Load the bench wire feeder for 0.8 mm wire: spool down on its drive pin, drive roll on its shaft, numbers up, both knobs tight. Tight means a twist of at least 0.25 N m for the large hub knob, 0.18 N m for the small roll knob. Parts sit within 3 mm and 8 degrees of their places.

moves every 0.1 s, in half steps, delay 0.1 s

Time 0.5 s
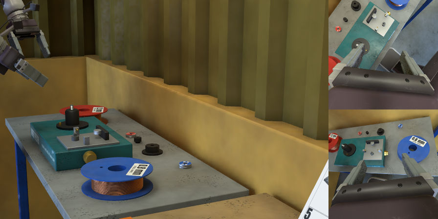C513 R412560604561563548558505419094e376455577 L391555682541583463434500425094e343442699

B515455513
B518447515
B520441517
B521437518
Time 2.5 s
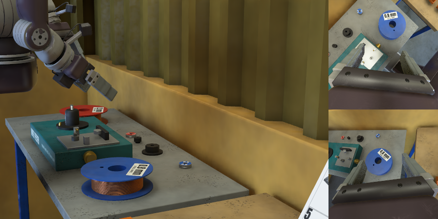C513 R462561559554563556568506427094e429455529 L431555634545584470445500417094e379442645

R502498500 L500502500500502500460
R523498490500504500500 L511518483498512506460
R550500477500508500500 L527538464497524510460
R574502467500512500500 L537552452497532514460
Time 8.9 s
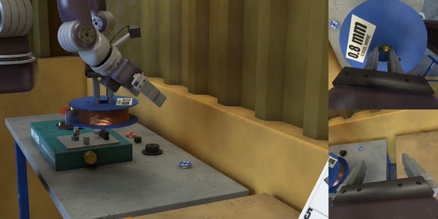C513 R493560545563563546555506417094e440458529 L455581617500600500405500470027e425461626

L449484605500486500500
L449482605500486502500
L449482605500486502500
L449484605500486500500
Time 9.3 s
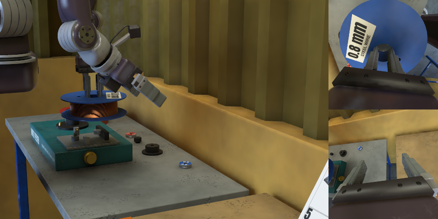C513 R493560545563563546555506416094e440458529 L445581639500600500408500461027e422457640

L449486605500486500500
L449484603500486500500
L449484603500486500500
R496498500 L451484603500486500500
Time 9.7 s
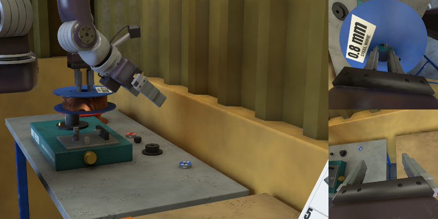C513 R493560545563563546555506416094e440458529 L435581661500600500412500452027e418456657

L453484605500486500500
L453486605500486498500
L453488603500484498500
L453490599500486498500
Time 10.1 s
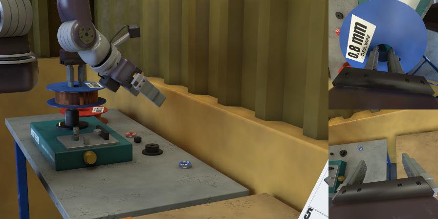C513 R492560545563563546555506417094e440458529 L424582683499600500417500444027e410456673

L462498584500490498500
L472504562500494498500
L486500531
L497488510
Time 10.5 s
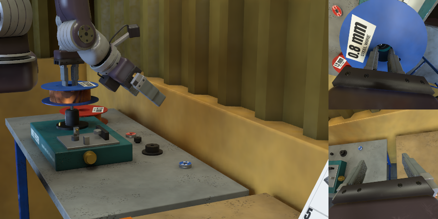C513 R492560546563563545555506416094e440458529 L416585701500600499421499439027e403460686

hold
hold
hold
L498484500
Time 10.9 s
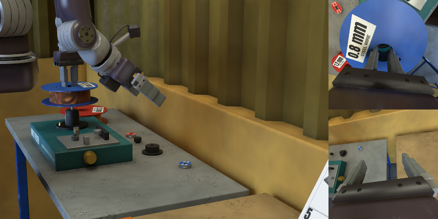C513 R492560546563563545555506416094e440458529 L416585702500600499421500438027e403461687

hold
hold
hold
hold
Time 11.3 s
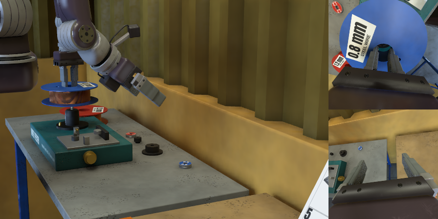C513 R492560546563563545555506416094e440458529 L416585703500600500422500438027e402461687

hold
L502502498500498500500
L506522500
L504532500500498500500
L502530500
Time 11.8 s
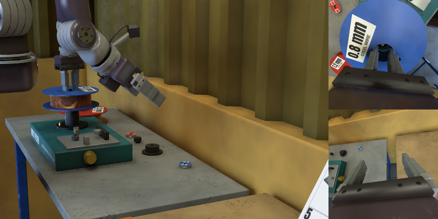C513 R492560546563563545555506416094e440458529 L417590703500600500422500437027e404464689

L498528496
L498526496
L498522496
L498514496
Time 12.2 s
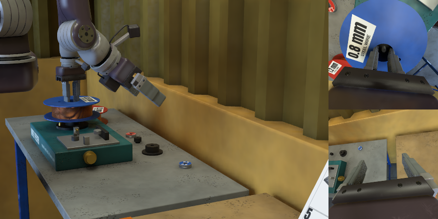C513 R492560546563563545555506416094e440458529 L417600703500600500422500437027e408472693

L498506498
L498502496
L498494496
hold
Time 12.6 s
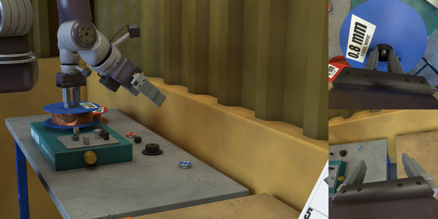C513 R492560546563563545555506416094e440458529 L417605703500600500422500437027e410477695

hold
hold
hold
L498486496500500500494
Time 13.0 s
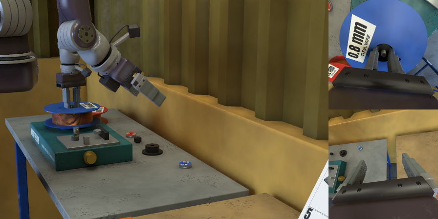C513 R492560546563563545555506416094e440458529 L417605703500600500422500437027e410478695

hold
hold
hold
hold
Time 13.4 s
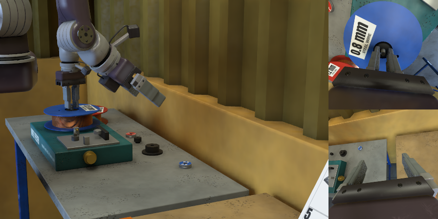C513 R492560545563563545555506416094e440458529 L417603703500600500422500437021e409476695

hold
hold
hold
hold
hold
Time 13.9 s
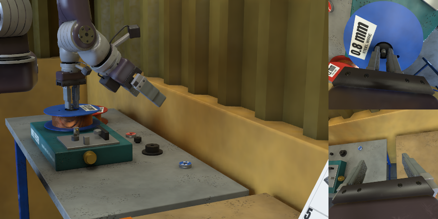C513 R492560545563563545555506416094e440458529 L417603703500600500422500437021e410476695

hold
L498498498
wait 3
R504512524498496502462 L500474502502500498529
R510528551496490504500 L502450504504500496500
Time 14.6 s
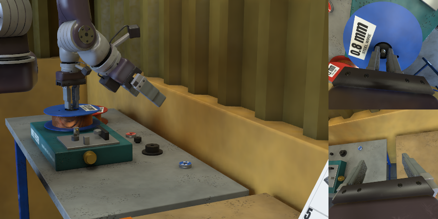C513 R492560545563563545555506416094e440458529 L417603703500600500422500437021e410476695

R517542571496486504500 L507446511515500489500
R520548582496486502500 L511456513523500482500
R520550588494486502500 L513462515528500478500
R520550590494484504500 L515464519528500476500
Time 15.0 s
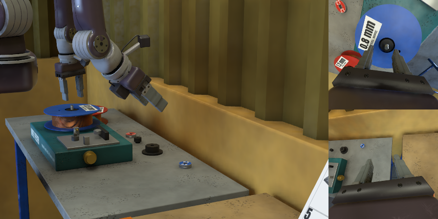C513 R496568559557566549561505421056e449464536 L419594705507599510423512437050e406468690

R520550590494484504500 L516466523528500476500
R522552590496484502500 L516466523528500476500
R522552590496486502500 L518466523528500476500
R522550588496486502500 L518466523528500476500
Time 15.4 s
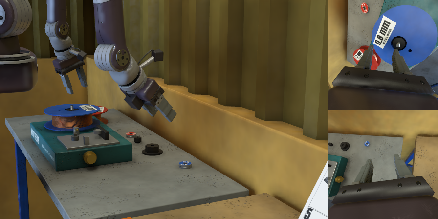C513 R501579578550569552570503428056e458472549 L422587709524593529427537442050e403464687

R522550588496486500500 L518464523528500478500
R522550588496484500500 L516466523523500480500
R522550590496484502500 L509478515515500487500
R522550590496486502500
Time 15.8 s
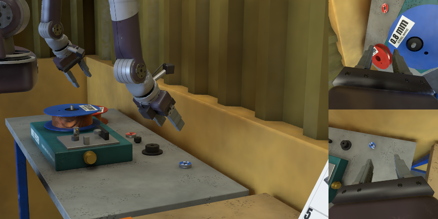C513 R507590596544571555577502436056e465483562 L426580714538581545434558451050e402463686

R524550588496486500500
R524550588496486500500
R522552588496486500500
R522552586496486500500
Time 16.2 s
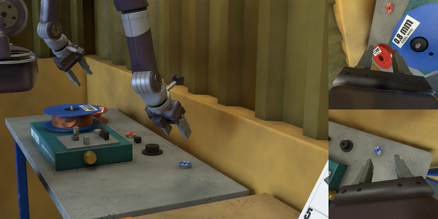C513 R512601615537574557583501444056e469494575 L427579715539579547436560453050e402464686

R522558582496486500500
R521562574498486500500
R514562551498490500500
R508554529500494500500
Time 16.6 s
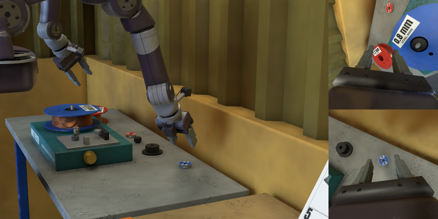C513 R517614633530575558588500453056e472508586 L427579715539579547436560453050e402464686

R501532512
hold
R500498498500500498500
hold
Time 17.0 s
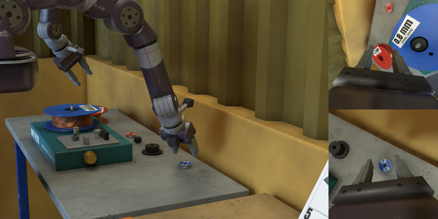C513 R518622637529576559590501456056e472517588 L427579715539579547436560453050e402464686

hold
hold
L500498498
R500498496 L500498498
L500498498
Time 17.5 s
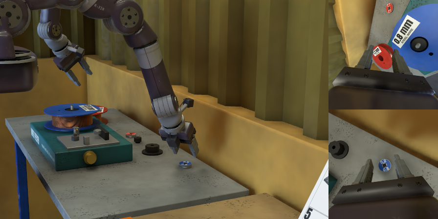C513 R518622637529576559590500456056e472517588 L427579715539579547436560453050e402464686

hold
hold
R498520504
R497540508
R498542506
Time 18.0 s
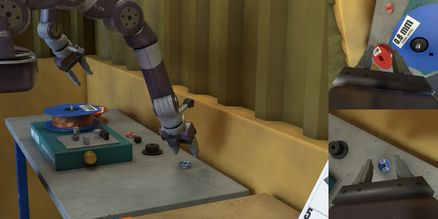C513 R518623637529576559590500456056e472518588 L427579715539579547436560453050e402464686

R500530502
R498520498
R498510498
R498502498
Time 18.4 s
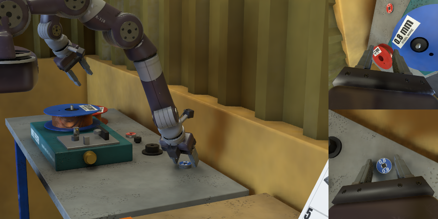C513 R518630638529576559590500456056e472526589 L427579715539579547436560453050e402464686

R498500498
hold
hold
R498500498500500500460
R498500498500500500460
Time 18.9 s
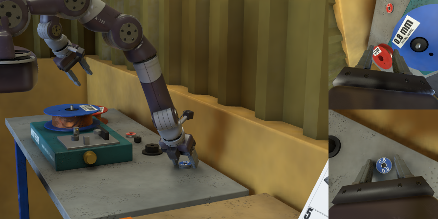C513 R518631638529576559590500456056e472527588 L427579715539579547436560453050e402464686

R498500500500500500460
R498500500500500500490
R492486499500500500490
R482460501500496500490
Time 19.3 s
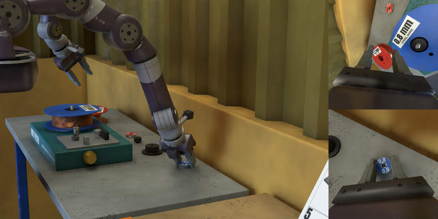C513 R518631638529576559590500456038e472527589 L427579715539579547436560453050e402464686

R465436508502490500500
R441426512502482504500
R421426515502478504500
R411430516504476504500
